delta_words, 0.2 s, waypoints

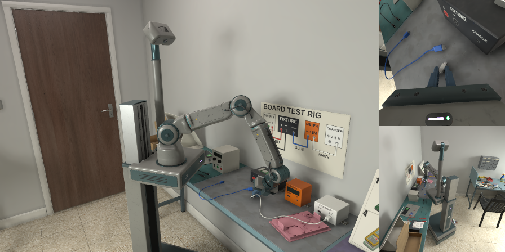R 315 680 1154, -30 76 58, 94 35 2, 14. Base. Camera 701, -1 26 97, 100 4 0

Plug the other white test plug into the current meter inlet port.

R left 3 down 2 tipright 7 close 1 B500500500
